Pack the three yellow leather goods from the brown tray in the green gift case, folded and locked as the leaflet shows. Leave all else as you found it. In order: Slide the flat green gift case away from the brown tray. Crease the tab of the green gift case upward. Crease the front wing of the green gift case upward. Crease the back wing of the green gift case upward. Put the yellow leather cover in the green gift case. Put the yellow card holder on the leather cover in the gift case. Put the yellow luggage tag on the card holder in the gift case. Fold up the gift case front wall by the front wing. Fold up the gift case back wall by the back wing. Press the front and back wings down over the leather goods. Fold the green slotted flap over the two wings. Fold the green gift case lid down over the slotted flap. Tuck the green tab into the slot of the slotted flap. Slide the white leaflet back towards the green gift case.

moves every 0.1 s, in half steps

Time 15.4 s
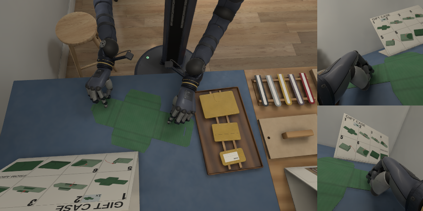C569 R451671315509572431459440432000t521544581i518547624m506544575r490540566l478539560e440649444 L513671299458572445499560580000t521456580i518453624m506457574r490460566l478461560e572653414

R499520501 L499520501e497500500
R501510501 L500508500
R500508500
Ri499500500 Li499500500
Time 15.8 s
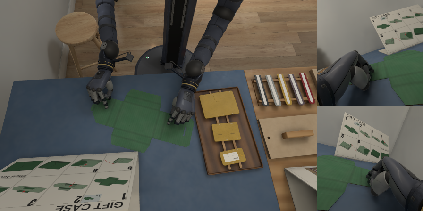C569 R451673316509572431459439432000t521544581i518548625m506544575r490540566l478539560e441649444 L512673299458571444498561579000t521456580i518452625m506457574r490460566l478461560e572653414

hold
Le507500495
Le522502488
Le534502480
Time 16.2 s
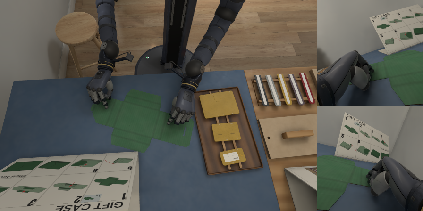C569 R451673316509572431459439432000t521544581i517549625m506544575r490540566l478539560e442649444 L512673299458571444498561579000t521455580i517451625m506457574r490460566l478461560e574653413

Ri500498499 Le541500473
Le545498468
Li500501500e548498465
R493508505i499500500 L496506502i500502499e544496464
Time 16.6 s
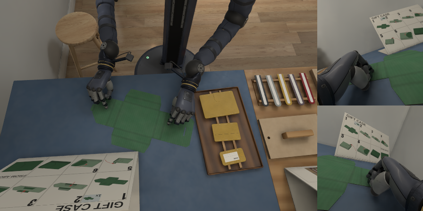C569 R451673316509571431459439432000t521544581i517550625m506544575r490540566l478539560e442649444 L512673299458571444498561579000t521455580i517451625m506457574r490460566l478461560e584653407

R477508519i500501500 L478506518e526496478
R458508534 L460506534e509498490
R451506542i500497499 L454506542i501506498e504500490
R450504543i501494498 L452506543i501508497e502500486
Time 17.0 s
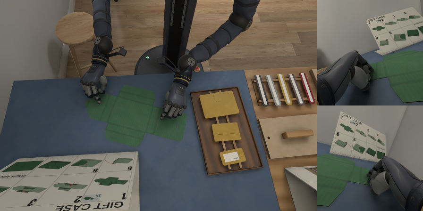C569 R443673323509572431459439432000t521544581i516553626m506544575r490540566l478539560e438647451 L505673306458571444498561579000t521455580i517449625m506457574r490460566l478461560e587652403

R452504540i501493498 L454506542e501500484
R460506534i501493498 L462506536e493500493
R477506519i501493498 L477506522i501507498e492500500
R489500506 L489502509504500501500
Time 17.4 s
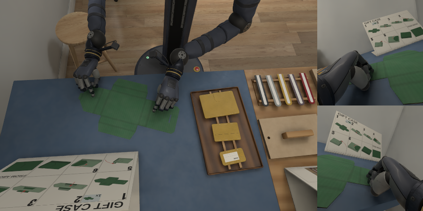C569 R436673329509572431459439432000t521544581i517550625m506544575r490540566l478539560e434644457 L498673312458571444498561579000t521455580i517451625m506457574r490460566l478461560e586652402

R490484499510500501500i501492497 L492484500509504505500i501508497
R487470496520498505500 L489466498515506511500i501504498
R478466494531494507500i500499500 L480456498522510520500i500499500
R474470493541492508500i499504502 L474454498528514528500i499496502
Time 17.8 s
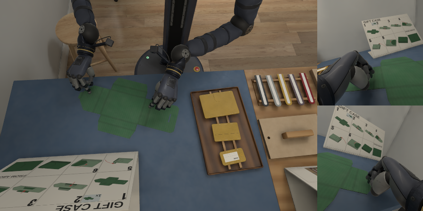C569 R432668328508583445463451421000t521544580i518544623m506544575r490540566l478539560e415634452 L494666312446572457497549587000t521456580i518456623m506457574r490460566l478461560e588652398

R470472494547492508500 L474454498530516530500i499496502
R470472494547494508500i500503501 L474456498531516528500
R471472493546494509500 L473456500532516530500e520484437
R471472493546492509500 L476460500530514527500
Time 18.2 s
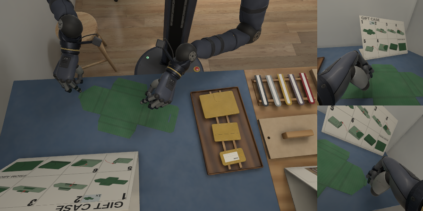C569 R425662328503597477470479407000t521544580i518548625m506544575r490540566l478539560e396616436 L487655313427565480499527596000t521456580i517452625m506457574r490460566l478461560e591649386

R471472493546492506500 L486478501516508515500
R476476494541492505500
R489486498
hold
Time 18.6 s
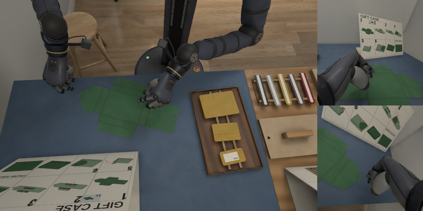C569 R421659328500600500474500403000t521544580i518548625m506544575r490540566l478539560e393610426 L486654313424563485500523597000t521456580i517452625m506457574r490460566l478461560e592648382

R501500501500500500500
hold
Ri499501500
Rt500500511i498511503
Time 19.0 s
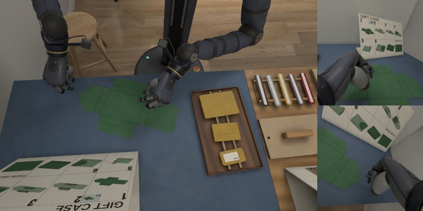C569 R421659328500600500474500403000t521544581i517549625m506544575r490540566l478539560e393611426 L486654313424563485500523597000t521456580i517452625m506457574r490460566l478461560e592648382

Rt498488533i497531504
Rt495462543i498547501l501500500
Rt495450531i500545496
Rt497456511
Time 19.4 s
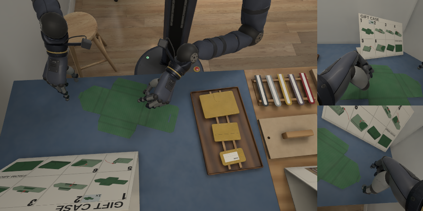C569 R421659328500600500474500403051t516504625i515597626m506544575r490540566l478539560e393611426 L486654313424563485500523597000t521456580i517452625m506457574r490460566l478461560e592648382

Rt499475499
hold
hold
hold
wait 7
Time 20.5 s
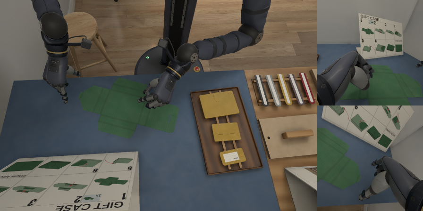C569 R421659328500600500474500403070t515488623i515603625m506544575r490540566l478539560e393611426 L486654313424563485500523597000t521456580i517452625m506457574r490460566l478461560e592648382

Rt500504501i500498500 L505526494
Rt500514501i500490501 L511554488
Rt500515500i500488501 L513564485
Rt500513497 L511560485
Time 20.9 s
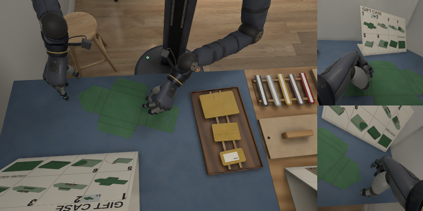C569 R421659328500600500474500403051t516502624i515592626m506544575r490540566l478539560e393611426 L488665311424563485500523597000t521456580i517452625m506457574r490460566l478461560e593648385

Rt499510491i499492491 L508548491
Rt500512483i499491486 L504536496
Ri501489483 L501528499
Rt501509490i502490489 L500522500
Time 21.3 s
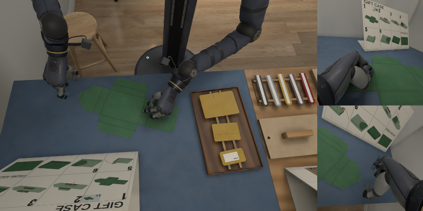C569 R421659328500600500474500403031t516516608i516579610m506544575r490540566l478539560e393611426 L489672310424563485500523597000t521456580i517452625m506457574r490460566l478461560e592649387

Rt500506499i501494499m500500498r500500499l501500499 L500512500
Rt500501500i500499499m500500499r500500501l501500500
Rt500504499i501495498r501500500l500500499
Rt500501499i500499498m500500501r500500501l500501500
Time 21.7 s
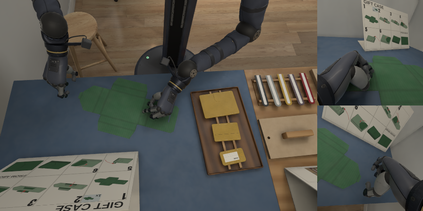C569 R421659328500600500474500403023t516520607i517573608m506544574r490540566l479539559e393611426 L489672310424563484500524597000t521456580i517452624m506457574r490460566l478461560e591649387

Rl500501500
Rt500499500l501500500
R500500497
R501500496l500499500
Li500499500l499500500
hold
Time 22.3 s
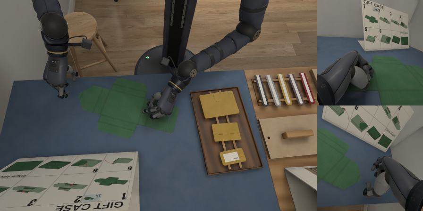C569 R421658328500600500474500403024t516520606i516574608m506544574r490540566l479539560e393611425 L489672310424563484500524597000t521456580i517453624m506457574r490460566l478461559e591649387

hold
R500536500
R501570499 Li500498501
R501574499
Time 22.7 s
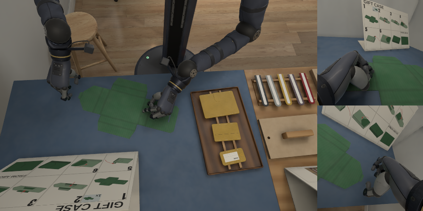C569 R422666328500600500474500403024t516520606i516574608m506544574r490540566l478539560e395614426 L489673310424564484500524597000t521456580i518454624m506457574r490460566l478461559e591649387

R499560499
R499544499 L500510500
R500532500 Li499499500l499501501
R501516499
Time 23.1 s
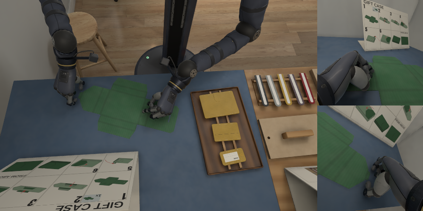C569 R422676328500600500474500403024t516520606i516574608m506544574r490540566l478539560e398618426 L489673310424564484500524597000t521456580i518453624m506457574r490460566l478461560e591649387

hold
Li499498501l499500500
Li499497501
Rt501504500i501496500 Li499498501l499499500
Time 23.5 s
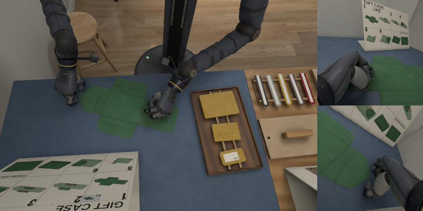C569 R421676328500600499474499403024t516520606i516573607m506544574r490540566l478539560e398618426 L489672310424563484500524597000t521456580i517452624m506457574r490460566l477462560e591649387

R500506500503500500500t501505500i501495500
Ll500499500
R500504500t500503500i500496500
Ri500496501 Li499500500
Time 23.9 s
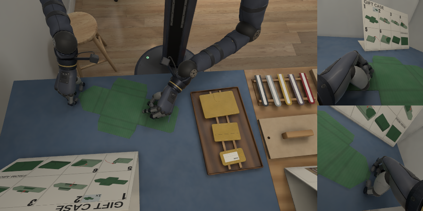C569 R422677328500600500474500403017t517524606i517568607m506544574r490540566l478539560e398618426 L489672310424563484500524597000t521456580i517452625m506457574r490460566l477461560e591649388

Rt500502500i500496501 Li500501500
Rt501503500i501496501
Rt501503500i501495500 Li500499500
Rt500499500i500499500 Ll499501500
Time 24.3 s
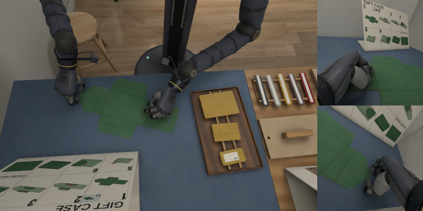C569 R421676327500600500474500403014t517526607i518565608m506544574r490540566l478539560e398618426 L489672310424563484500524597000t521456580i517452625m506457574r490460566l478461560e591649387

Rt500502499i500497499m500500499r500500499l501501499 L500510500i499500500
Rt500505498i500495498m500500497r500500497l501500497
Rt501506498i501495498 Ll500500501
Rm500500497r500500497l501500497
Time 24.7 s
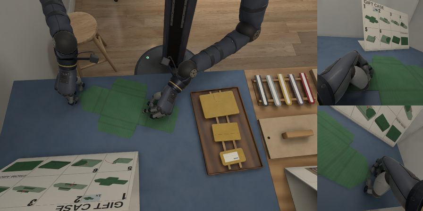C569 R422676328500600500474500403013t517526607i517565608m507544572r490540564l479539557e398618426 L489672310424563484500524597000t521456580i517452625m506457574r490460566l477462560e591649387

Rm500500497r500500497l501500497
Rm500500497r500500497
hold
Rm500500497r500500497l500500498
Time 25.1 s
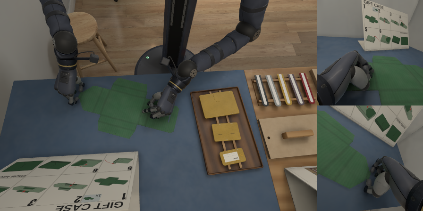C569 R422676328500600500474500403013t517527607i518565608m507544569r490540561l479539554e398618426 L489672310424563484500524597000t521456580i517452625m506457574r490460566l478461560e591649387

R500504500t500506497i501492497m500500497 Ll500500499
R500496500501502501500t501510496i502489495m500500497r500501497l500501498
R501486499502502504500t501511495m500500497
R501478499502500507500t501512495i502487494l500501499 Li500499500
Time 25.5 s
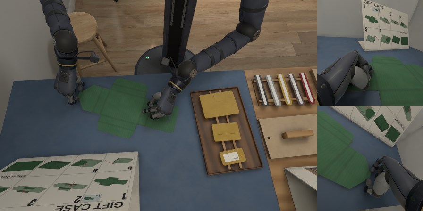C569 R422675328498600501473500404013t517527607i518565608m507544565r490540558l479540552e398618425 L489672310424563484500524597000t521456580i517453624m506457574r490460566l478461560e591649387

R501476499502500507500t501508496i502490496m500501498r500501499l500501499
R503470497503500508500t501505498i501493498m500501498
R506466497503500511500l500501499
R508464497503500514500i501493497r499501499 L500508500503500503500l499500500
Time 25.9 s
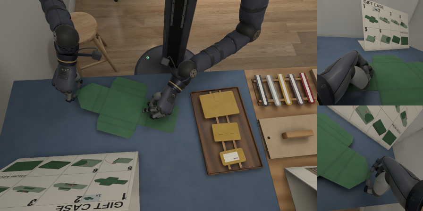C569 R422668328490600502474500404013t517527607i517565608m507545562r490541557l478541551e397617423 L489673310424564484500524597000t521456580i518454624m506457574r490460566l478461560e591649387

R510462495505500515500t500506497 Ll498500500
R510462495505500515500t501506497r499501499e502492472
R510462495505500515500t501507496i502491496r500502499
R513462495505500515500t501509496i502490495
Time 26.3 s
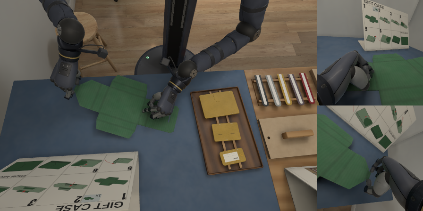C569 R424659327478597506474500404011t517528606i518563607m507545562r490543556l478541551e398615418 L489673310424563485500524597000t521456580i518454624m506457574r490460566l477461559e591649387

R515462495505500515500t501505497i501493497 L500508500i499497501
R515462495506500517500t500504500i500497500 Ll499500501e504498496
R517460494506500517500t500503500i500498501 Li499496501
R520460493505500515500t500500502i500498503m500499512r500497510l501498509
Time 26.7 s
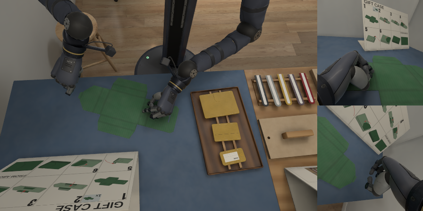C569 R427650326467594509474500404000t518536604i519556605m507545563r490543556l478541551e400615410 L489673310424563485500523597000t521456580i517453624m506457574r490460566l476462560e592649387

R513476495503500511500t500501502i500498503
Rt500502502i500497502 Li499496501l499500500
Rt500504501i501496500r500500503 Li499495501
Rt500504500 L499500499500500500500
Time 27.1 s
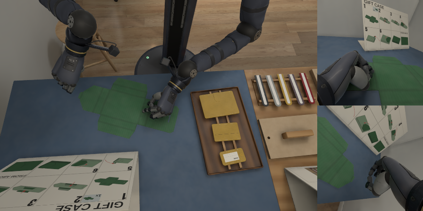C569 R428648326463593510474500404000t518538607i519552608m507544574r490540566l479539560e402615406 L489673310424563485500523597000t521456580i517453624m506457574r490460566l476462560e592649387

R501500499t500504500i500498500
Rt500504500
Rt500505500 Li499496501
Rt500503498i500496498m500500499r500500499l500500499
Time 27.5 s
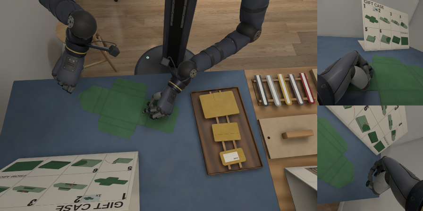C569 R428648326464593510474500404000t517541607i519552609m507544574r490540566l479539560e402615406 L489672310424563485500524597000t521456580i517452624m506457574r490460566l476462560e592649387

R497506500500500497500t501503497i501495497 L500502500i500498501
R490524502497500489500t500497499i500502498 L500506500
R482542505493500478500t499487500i498515500 L501510501i500499500l500501500
R478548507492500473500t499481500i497522500m500500501r500500501l500500501
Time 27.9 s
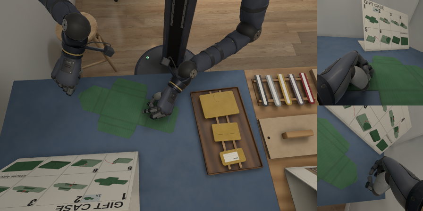C569 R426654326474596507474500403003t517534607i518560608m507544573r490540565l479539559e400616412 L489673310424563484500524597000t521456580i517451625m506457574r490460566l476462560e592649387

R479550505492500473500 Li500501500
R482550505493500475500t500490500 L500510500i500503499
R482550505493500475500
R482546505493500478500
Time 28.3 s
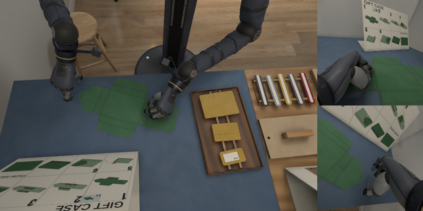C569 R423665328493600502474500403023t517520607i516573608m507544574r490540566l479539560e397616422 L489672310424563484500524597000t521456580i517452625m506457574r490460566l476462560e592649387

R485544505495500482500
R490536502497502489500
R497530500 Ll499499500
R501528499
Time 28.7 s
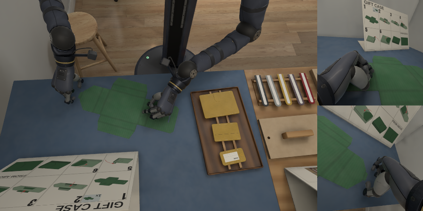C569 R421673328500600500473500404024t517520607i516573608m507544574r490540566l479539560e397617426 L489672309424562484500524597000t521456580i517452624m506457574r490460566l475462560e591649387

R501526499
R500514500
R500504500 Li500503499
hold
hold
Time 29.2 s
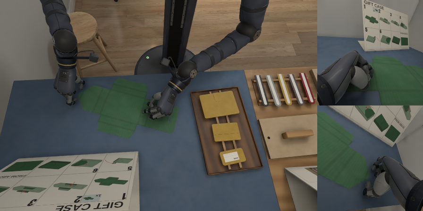C569 R421675328500600500473500404024t517520607i516573608m507544574r490540566l479539560e398618426 L489672309423562484500524597000t521456580i517452624m506457574r490460566l475462560e591649387

R500508497 Li500502499
R501512496 Li500501499l500501501
R503510497 Li500502499
Li499500500
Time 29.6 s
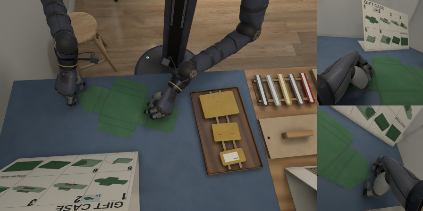C569 R422676327500600500473500404024t517520607i517573607m507544574r490540566l479539560e399619426 L489672310424562484500524597000t521456580i517452624m506457574r490460566l475462560e591649387

Li499498500
Ri500501501 Li500499500
Rt500505500i500497501 Li500503499
R501504499500498500500i500496501
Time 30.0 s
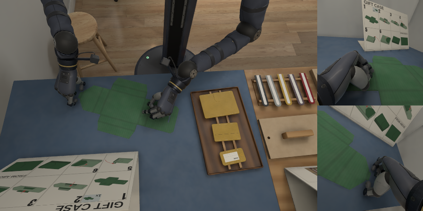C569 R422676327500600500473500404021t517522607i517572607m507544574r490540566l479539560e399619426 L489672310424563484500524597000t521456580i517451624m506457574r490460566l475462560e592649387

Ri500495501 Li501505498l500500499
Rt501503500i501495500 Li500504498
Rt500498500i501495500
Rt500497500i501495500 Li500503499
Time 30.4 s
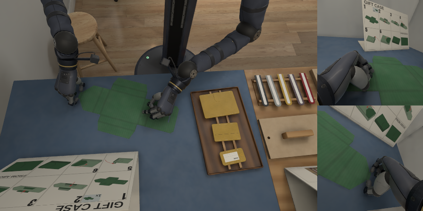C569 R422677327500600500474500404016t517524606i518566607m507544574r490540566l479539560e399619426 L489672309423562484500524597000t521456580i517452624m506457574r490460566l475462559e591649387

Ri500495500 Li501508497
Ri500496500 Li501505498
Ri500496500 Li501507497l500499500
Ri500496500 Li501507497
Rt500501500i500499500
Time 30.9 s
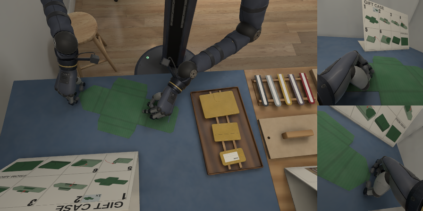C569 R422677327500600500474500404016t517521606i518561607m507544574r490540566l479539560e399619426 L489672309424562484500524597000t521456580i518455623m506457574r490460566l476462559e591649387

Rt500504499i500498499m500500498r500500498l500500498 Li501507497l499500501
Rt501507498i501496498m500500497r500500497 Li501507497
Rm500500497l501500497 Li501507497
Ri501494497m500500497r500500497
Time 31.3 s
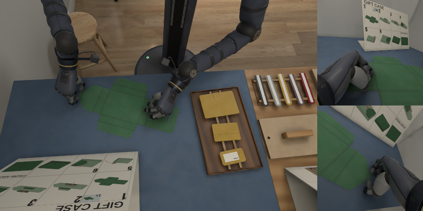C569 R422676328500600500474500403014t517524607i518563608m507544571r490540563l479539558e399619426 L489673310424563484500524597000t521456580i519461621m506457574r490460566l475462560e591649387

Rt500504498m500500497r500500497l501501497
Rm500500497
Rm500500497r500500497l500500498
Rm500500497l500500498 Li501503498
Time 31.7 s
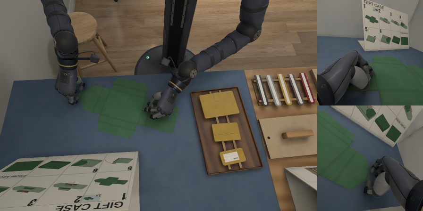C569 R422676328500600500474500403014t516525607i518564608m507544568r490540560l479540555e399619426 L489673310424563484500524597000t521456580i519461621m506457574r490460566l475462560e591649387

R499504499m500500497r500501497l500500498 Li500502499l500501500
R499500499 Li500499500
R500492497500502503500m500500497r500501498l500501498 Li499494503
R500486497 Li498491504
